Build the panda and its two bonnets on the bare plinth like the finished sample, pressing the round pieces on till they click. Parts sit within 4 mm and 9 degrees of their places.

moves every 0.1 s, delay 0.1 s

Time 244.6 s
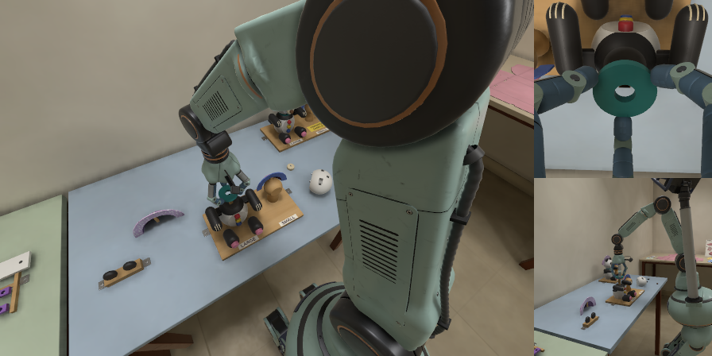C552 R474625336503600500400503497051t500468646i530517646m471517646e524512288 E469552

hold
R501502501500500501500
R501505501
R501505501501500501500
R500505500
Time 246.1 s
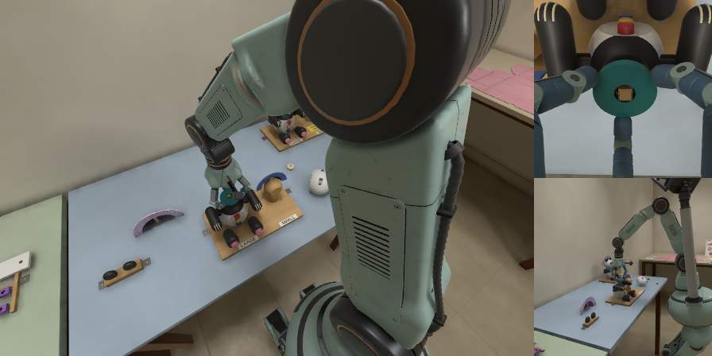C552 R474631336501600501400501497051t500468646i530517646m471517646e523513290 E469552

R500514500
R501511500t500502499i497498499m503498499
R501506500t500501500i499499500m501499500
R500502500t500499500i501501500m499501500
Rt500497500i503502500m497502500
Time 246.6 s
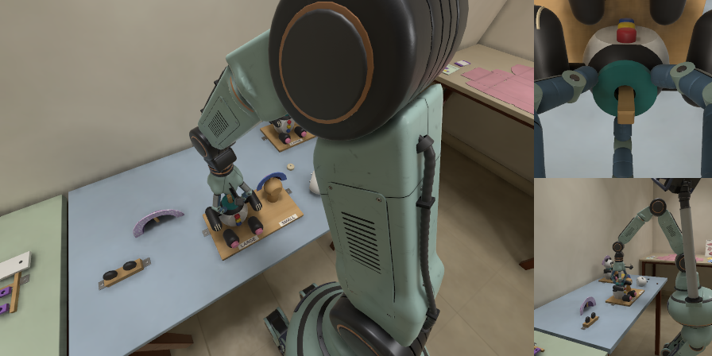C552 R474637336501600501400501497051t500468646i530517646m470517646e520515293 E469552

Rt500495500i504503500m496503500
Rt500493500i505503500m495503500
Ri503502500m497502500
hold
hold
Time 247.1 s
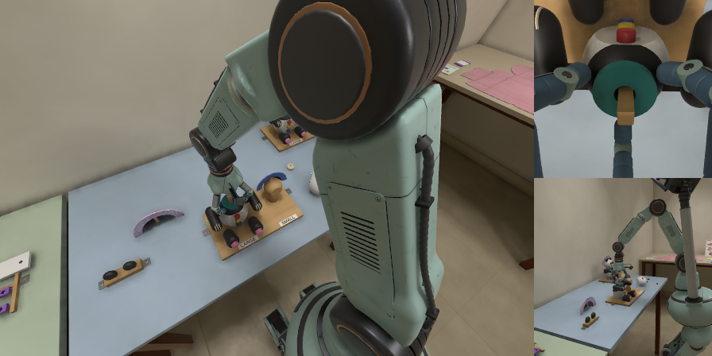C552 R474637336501600501400501497064t500461646i535520646m465520646e520515293 E469552

hold
R500484500t500487501i511506501m489506501
R502467501500501500500t500475501i521512501m479512501
R510460504500507500500t500476500i522513500m478513500
R520463509500514500500t500484499m485509499
R528477513500522500500
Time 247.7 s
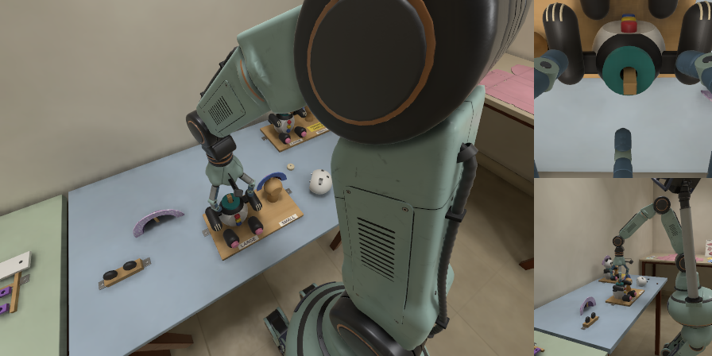C552 R476626337501600501400501502106t500438647i553530647m447530648e526512288 E469552

R534491516499528499500
R534501517499530499500
R533504517500531499500
R532505515501531499500
R531505515501531500500
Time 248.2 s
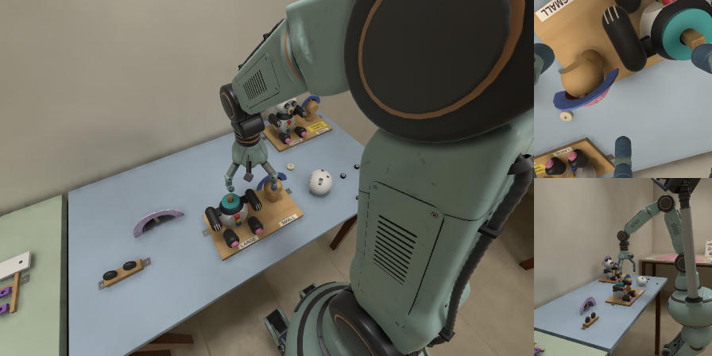C552 R493620346501600500414501550121t500431646i559534646m441534647e532510286 E469552

R530505514500531500500
R530505514500531499500
R529505514501530499500
R529506514501530499500
R530507514500531500500
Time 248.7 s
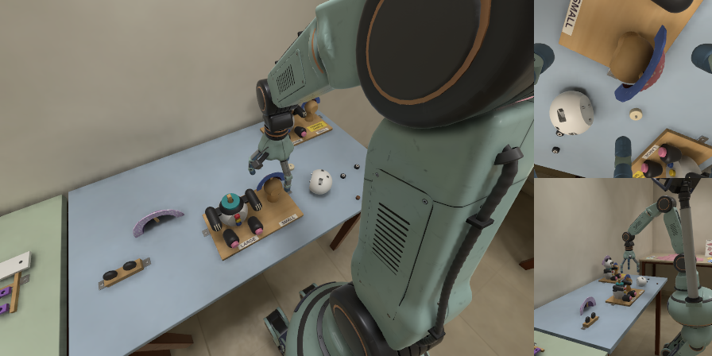C552 R509623354501600499457501590121t500431646i559534646m441535647e535510289 E469552

R530508514500531500500
R529509514501530499500
R529511514501530499500
R529512514501531500500
R530514514501531500500
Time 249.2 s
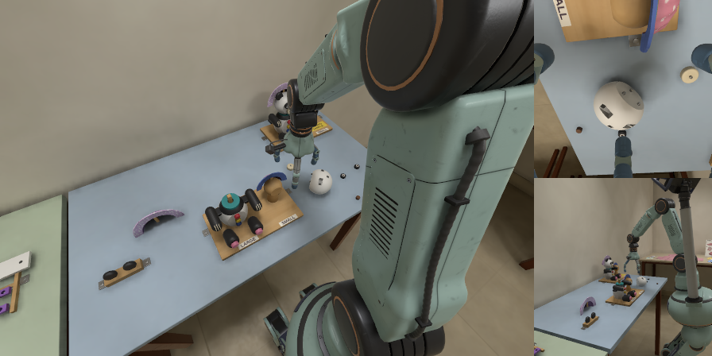C552 R525628363501600499515501599121t500431646i559534646m441535647e537512296 E469552

R531516515501530500500
R530518515501529499500
R528517513501526499500
R523514511501520500500
R513508506500511500500
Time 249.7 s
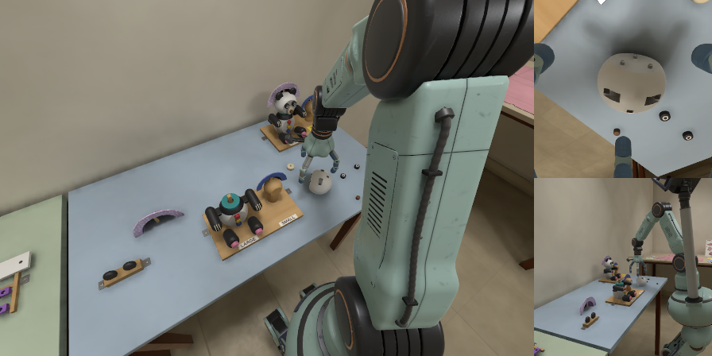C552 R541637371500600500565500576121t500431646i559534646m441535647e541517306 E469552

R504503501500504500500
hold
hold
R506506500
R511514499500499499500
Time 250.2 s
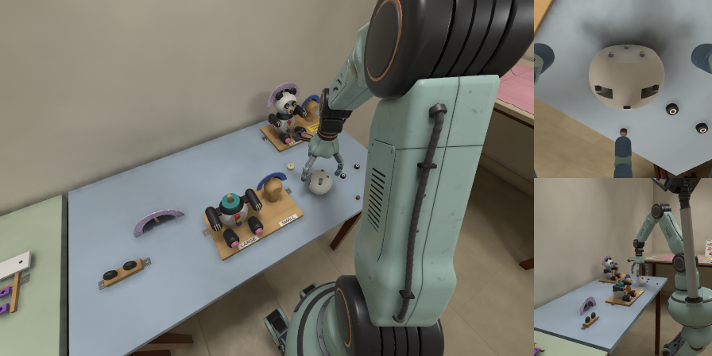C552 R545639373500600500573500568121t500431646i559534646m441535647e542518309 E469552

R513521498
R512525498501499500500
R507525499501499500500
R502523500
R500518500
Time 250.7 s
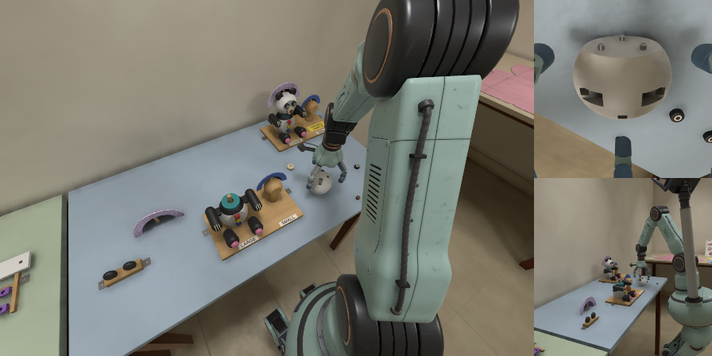C552 R550650372500600501572499569121t500431646i559534646m441535647e544522315 E469552

R500512499t500508500i494497500m505497500
R500507499t500514500i489494500m510494500
R500503500i489493500m510494500
Ri489493500m510494500
Rt500503500i495497500m504497500
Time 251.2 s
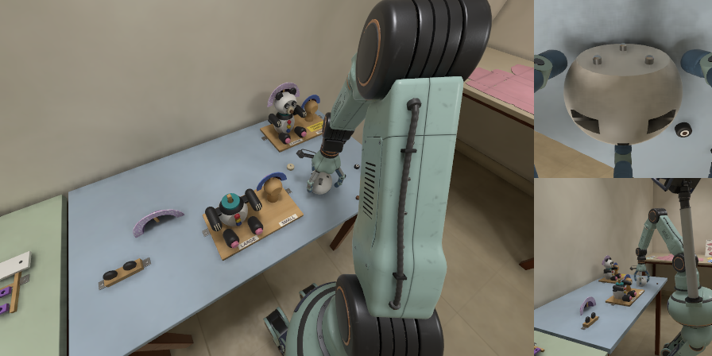C552 R550656372500600501572499570100t500443647i550529646m449530647e545525319 E469552

Rt500503500i499500500m504497500
Rt500494500i498499500m501499500
R500501500t500505500i485491498m515492498
Rt500518499i471483494m529484494
Rt500527497i463479489m537479489
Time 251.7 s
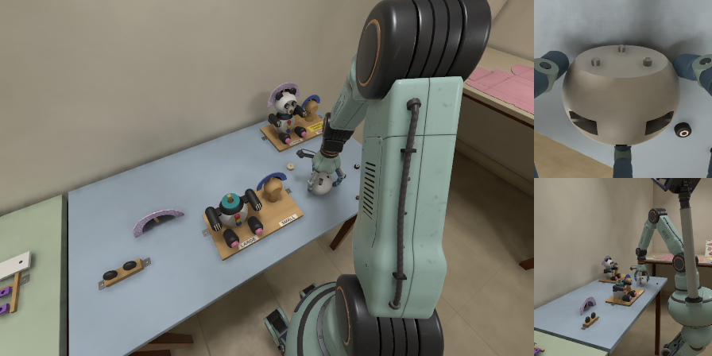C552 R550656372500600501572499570091t500443647i545526646m455526646e545525319 E469552

Ri465481490m535481490
Rt500523497i469483491m532483491
Rt500521498i471485493m529484493
Rt500519498i473486494m527485494
R500500500t500518498i475487494m526486494
R500498500t500517499i476487495m525487495
R500496500i476488495
R500493500m524488495
R500492500t500516499
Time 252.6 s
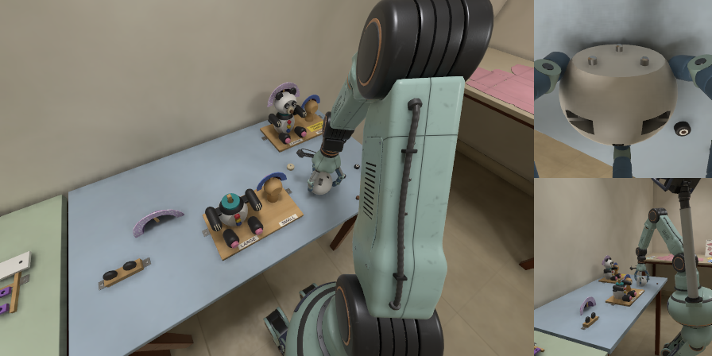C552 R550655372500600501572499570087t500444647i543524646m456524646e545525318 E469552

R500494500
R500497500
hold
hold
R497484499500496500500
R492469497500492500500
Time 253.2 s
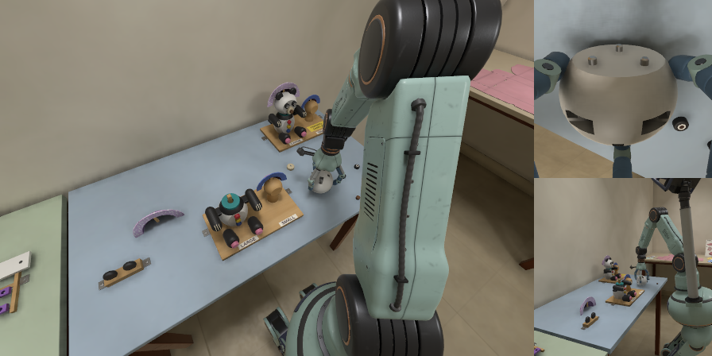C552 R550653372500600501572499570087t500444647i543524646m456524646e545524317 E469552

R484460493500483500500
R478458490499474500500
R475459489499470500500
R474462489499470500500
R475465489499470500500
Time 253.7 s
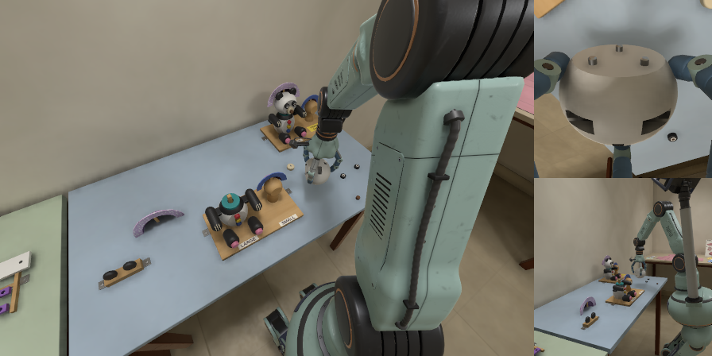C552 R541633368500600501542499591087t500444647i543524646m456524646e541514302 E469552

R475467489499470501500
R473470488499470501500
R471474487499470501500
R468480486499470500500
R466485485500470500500
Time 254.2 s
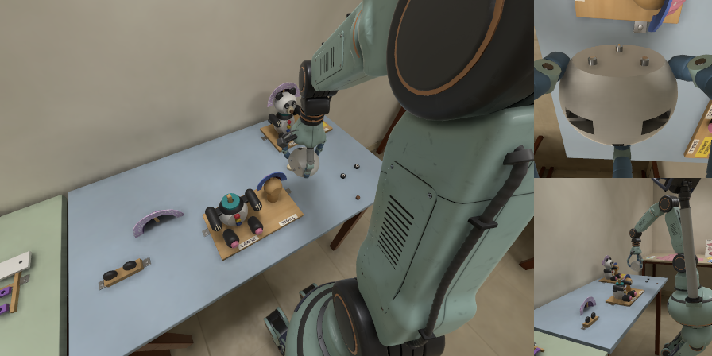C552 R527616361500600500485500599087t500444647i543524646m456524646e539509288 E469552

R465491485500470501500
R464495485499470501500
R463497484499470501500
R462498483500470501500
R462499483500470500500
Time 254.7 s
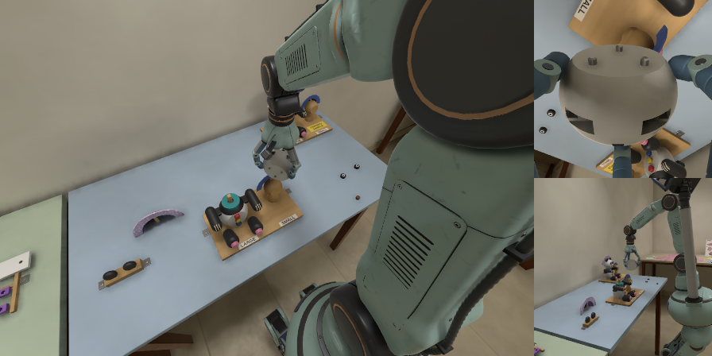C552 R508611352500600500433500574087t500444647i543524646m456524646e538508282 E469552

R461499483500470500500
R459498482500470501500
R458498482500471501500
R459501482500472501500
R461505483500474501500
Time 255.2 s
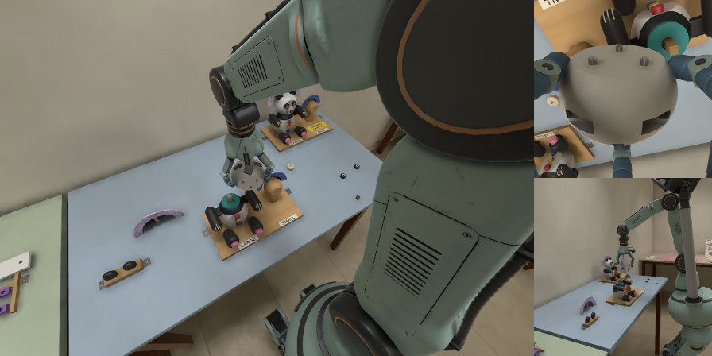C552 R486611341500600501403500526087t500444647i543524646m456524646e534508281 E469552

R471511487500481500500
R483516493500490500500
R493512497500496501500
hold
hold
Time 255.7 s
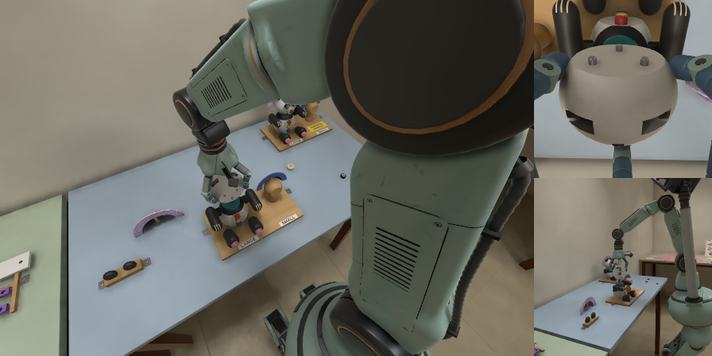C552 R473617335500600501400500496087t500444647i543524646m456524646e528510284 E469552

hold
R500502501
R500505502499500501500
R501506502
R501505501
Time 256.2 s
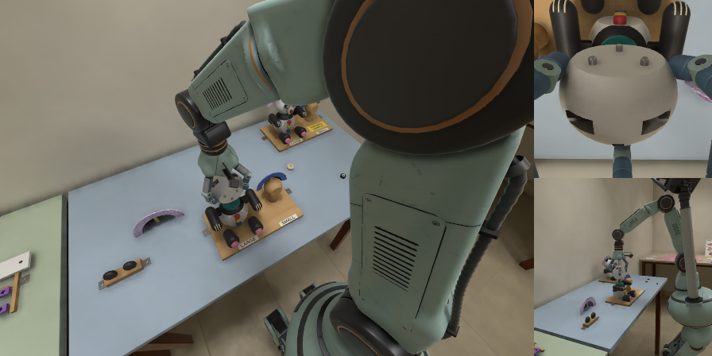C552 R473618335499600500400499496087t500444647i543524646m456524646e528510285 E469552

R500504500
R500504500
R500503500
R500503500
hold
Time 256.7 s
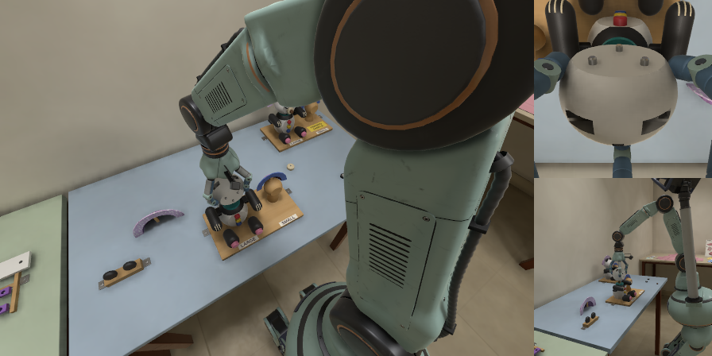C552 R473620336499600500400499496087t500444647i543524646m456524646e527511286 E469552

hold
hold
R500505500
R500511500
R500513500i476489495m523487496
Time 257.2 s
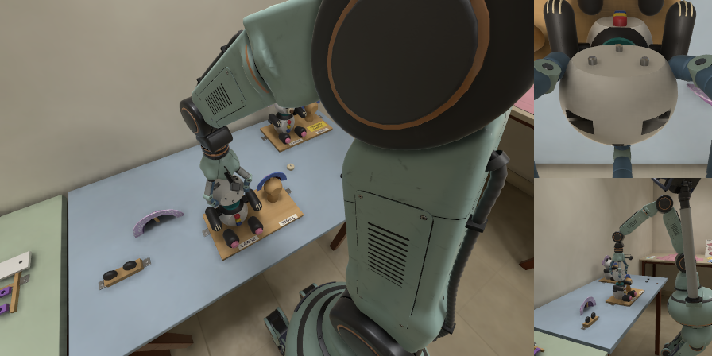C552 R473622336499600500400499496087t500444647i543524646m456524646e526511287 E469552

R500513500t500512499i482491497m518490497
R500508500t500504500i494497500m506497500
Rt500499500i501500500m500501500
Rt500497500i503502500m498502500
Rt500495500i504502500m496503500
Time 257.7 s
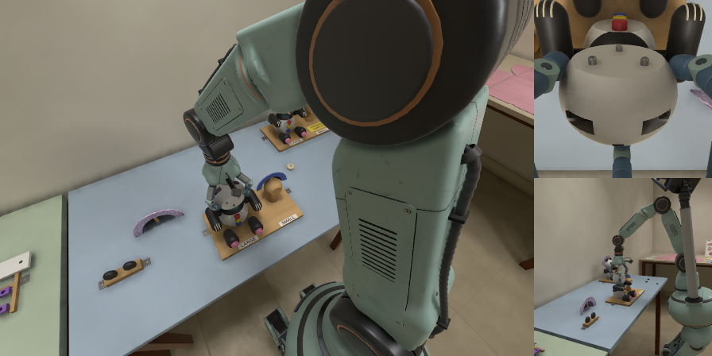C552 R473627336499600500400499496091t500443647i544525646m454525646e524512289 E469552

Rt500490500i512507500m490507500
Rt500494500i510506500m491506500
Rt500499500i506504500m495503500
Rm499501500
Rt500502500
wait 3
R500484500
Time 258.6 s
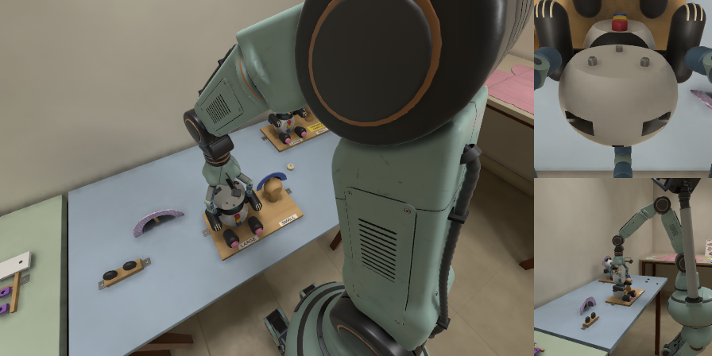C552 R473627336499600500400499496110t500437647i555531647m445532647e524512289 E469552

R502468501t500506500i495497500m505497500
R507460507499502497500t500512500i490494500m510494500
R513460516498503494500i490494500m510494500
R520475528496504491500t500507500i490494500m510494500
R528495537495506488500t500504500i489494500m510494500
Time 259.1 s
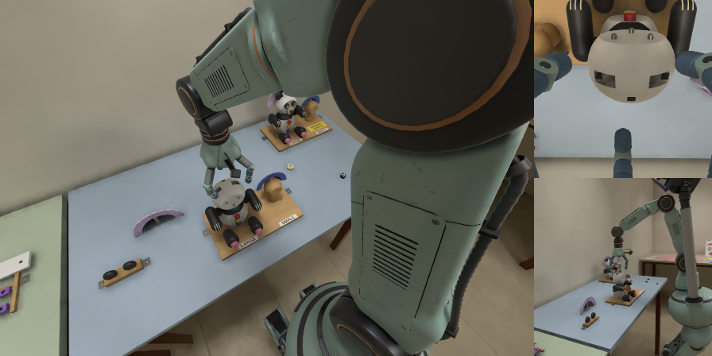C552 R476611339503600499400503498091t500447647i547527647m453527647e529510285 E469552

R530510540495507486500t500504500i489494500m510494500
R530518539495507485500t500505500i489494500m510494500
R529523537496507484500t500511500i490494500m511494500
R528527536496507483500t500512500i495498500m505498500
R527529536497507483500t500512500i496498500m505497500
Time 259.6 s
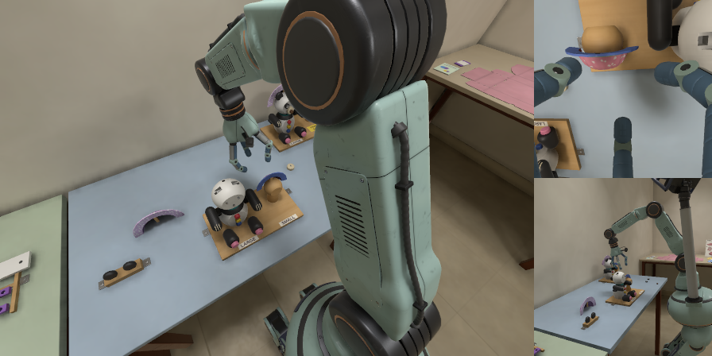C552 R492615360527595488405528509063t500455647i532518647m468518647e520520303 E469552

R527530535497506483500t500503499i494497499m506497499
R526533533497506483500t500510497i483490494m517490494
R524537531498506482500t500505499i495497498m505497498
R521539528498505483500t500512497i490494496m510494496
R520542526499505484500t500498502i509505503m491505503
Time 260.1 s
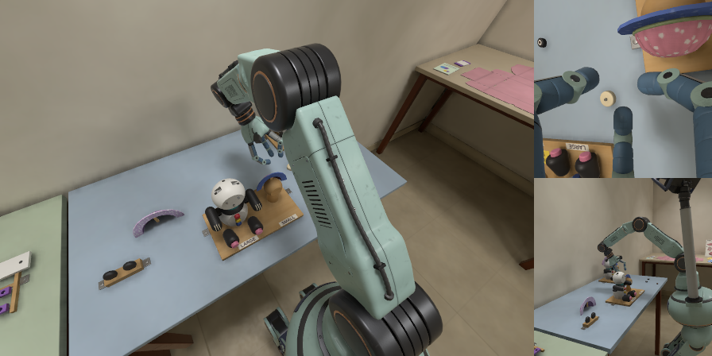C552 R506632378554581477421558518032t500470645i518511643m482511643e511542326 E469552

R518542523499504485500
R516540520499503487500
R513534516500503490500
R510527512501502492500
R505515507
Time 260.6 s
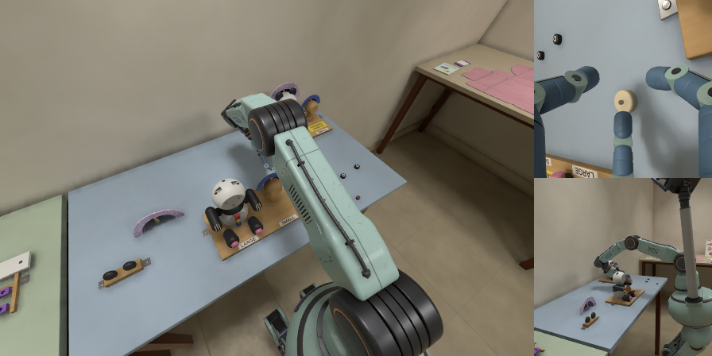C552 R516653390570564470440576522046t500469647i527515646m473515646e508573341 E469552

R501504502500500498500
R500500500
hold
R501500501
R508501504500499501500
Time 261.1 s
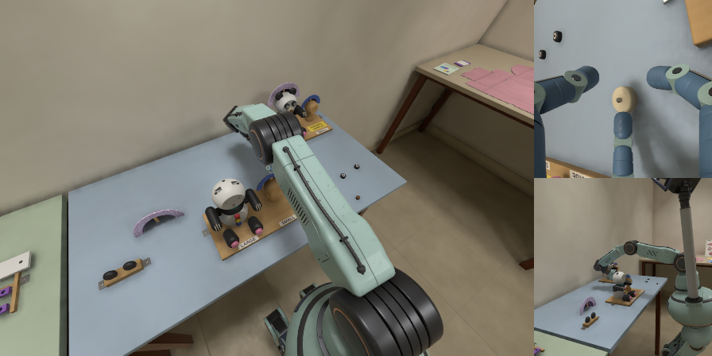C552 R517657392573561470443579523047t500469647i527516646m473516646e507579342 E469552

R516503508
R519506509
R518510508
R510511505
R503512502t500507500i495497500m505497500
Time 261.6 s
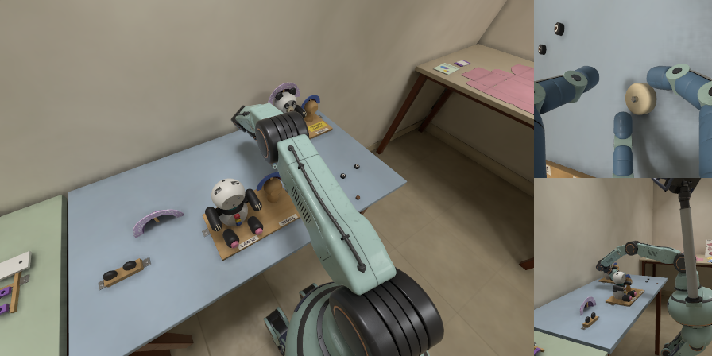C552 R524659396573562470443579523047t500469647i527516646m473516646e511581345 E469552

R500508500t500502500i499499500m501499500
R500504500t500503499i497498499m503499499
Rt500503499i497499499m503500499
Rt500503499i497500500
hold
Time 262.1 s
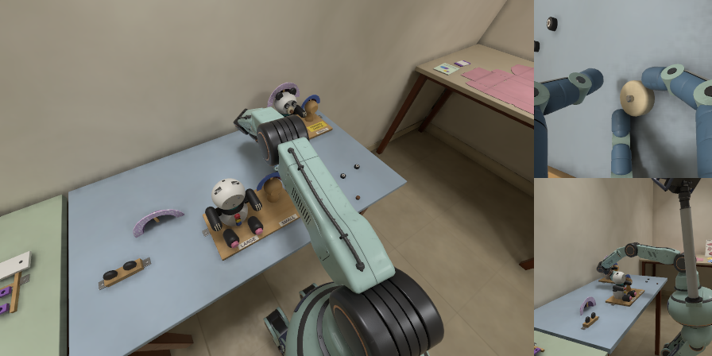C552 R525663397573562471442579523038t500473646i524512645m476512645e511584345 E469552

hold
hold
R500500500
R500497500
R500494499
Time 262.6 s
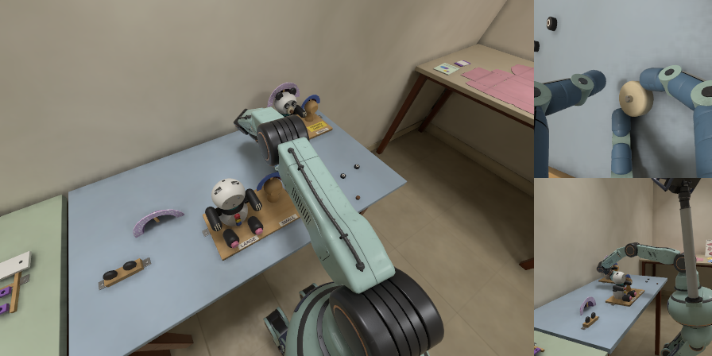C552 R525663397573562470442579523035t500475646i523512646m477511645e511584345 E469552

R500492499m502500500
R500493500
R500496501
hold
R500500500
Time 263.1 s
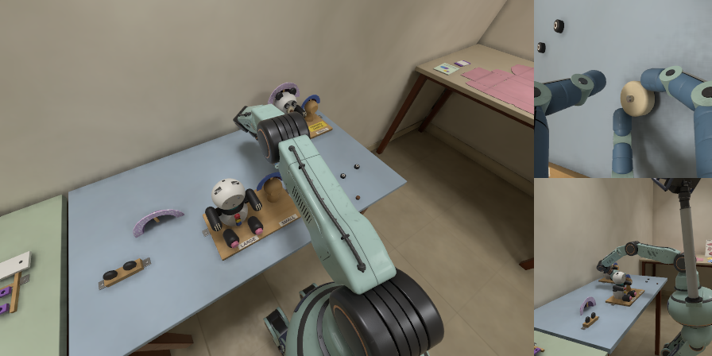C552 R525660397573562470442579523035t500475646i523512646m477512646e511581345 E469552

hold
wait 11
R500486500
R500472500
R500461500
R501457500
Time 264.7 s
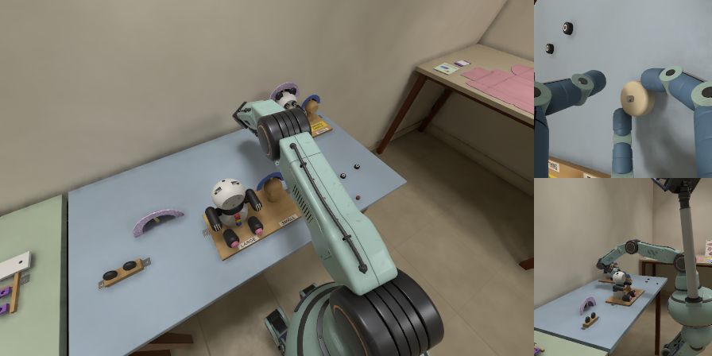C552 R525654397573562471442578523035t500475646i523513646m477512646e512577344 E469552

R501457500
R500460499
R500466500
R500474500
R500486500
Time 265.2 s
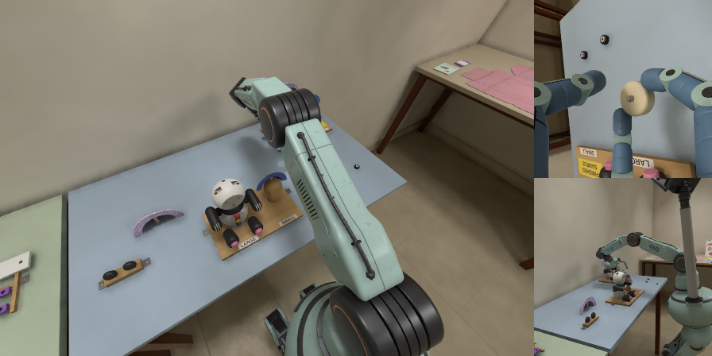C552 R525632397573562471442578523035t500475646i523513646m477512646e513564340 E469552

hold
hold
hold
R500500500
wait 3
B498501500
B496501500
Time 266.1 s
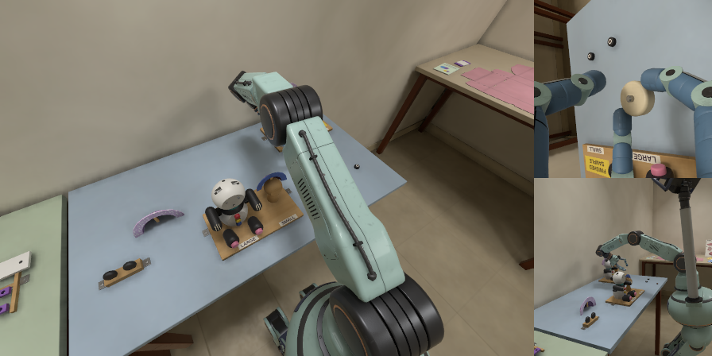C552 R525628397573562470442579523035t500475646i523513646m477512646e514563340 E469552

B495502500
B494502500
B492502499
B491503499
B491503500
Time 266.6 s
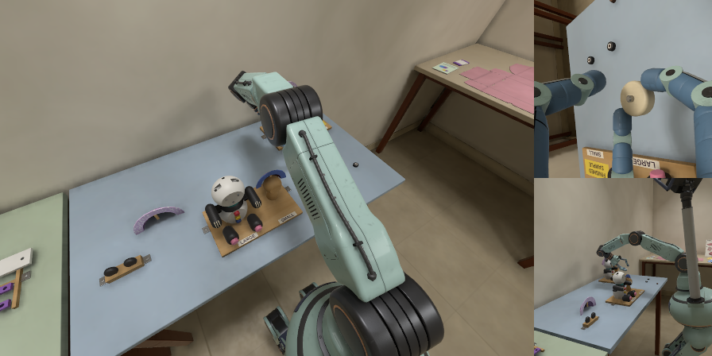C552 R525628397573562470443579523035t500475646i523513646m477512646e514563340 E469552

B491503500
B491503499
B491503499
B491503500
B491502500
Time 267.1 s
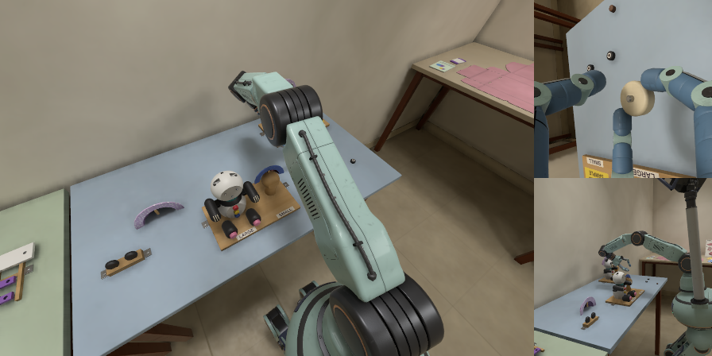C552 R525628397573562470443579523035t500475646i523513646m477512646e514563340 E469552

B492502500
B493502499
B494502499
B495502500
B497501500
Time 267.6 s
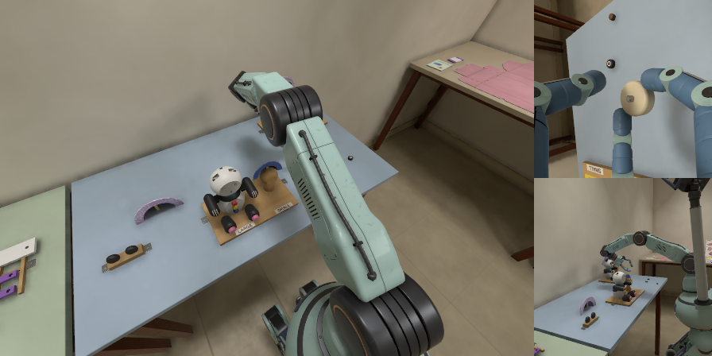C552 R525628397573562470443579523035t500475646i523513646m477512646e514563340 E469552

hold
B499500500
B498501500
B497501500
B496501500
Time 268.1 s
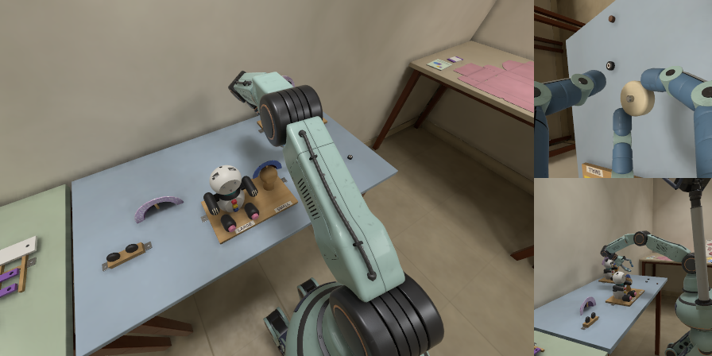C552 R525628396573562470442579523035t500475646i523513646m477512646e513563340 E469552

B494502500
B493502500
B492502499
B491503499
B490503500
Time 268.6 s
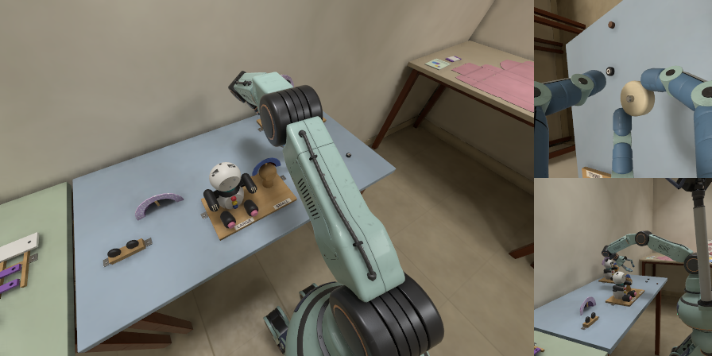C552 R525628397573562470443579523035t500475646i523513646m477512646e514563340 E469552

B490503500
B491503499
B491503499
B491503500
B492503500
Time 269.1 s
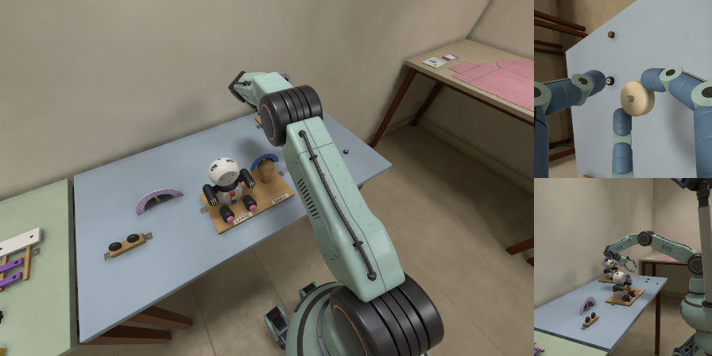C552 R525628397573562470443579523035t500475646i523513646m477512646e514563340 E469552

B493502500
B494502500
B495501499
B496501499
hold
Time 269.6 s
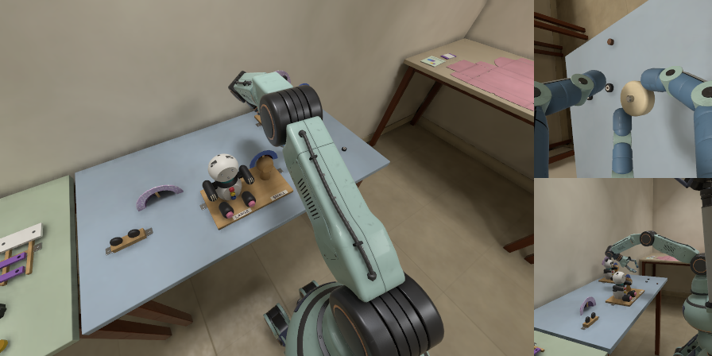C552 R525628397573562470443579523035t500475646i523513646m477512646e514563340 E469552

B499501500
B498501500
B497501500
B496501500
B494501500
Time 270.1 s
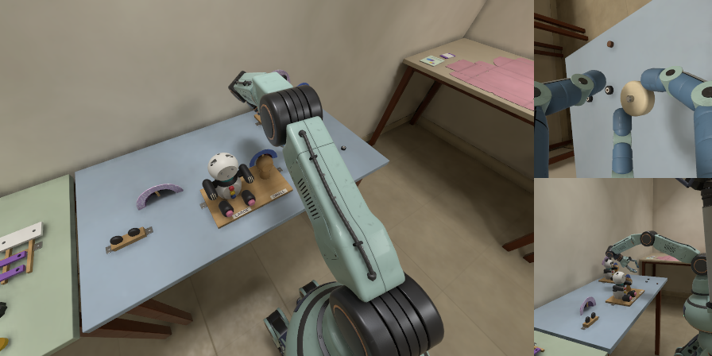C552 R525628397573562470443579523035t500475646i523513646m477512646e514563340 E469552

B492502500
B491503500
B491503499
B491503499
B491503500
